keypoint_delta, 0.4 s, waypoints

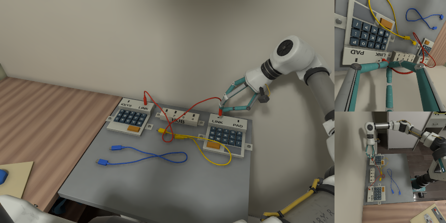R 188 562 654, -53 83 21, -71 -56 43, 5, tips 0 -13 199, 5 -2 195, -8 1 197. Base. Camera 673, -1 67 75, 100 2 0

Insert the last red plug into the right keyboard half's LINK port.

R500508522505503501499498505t500501500i484498494m516496494 B500500500
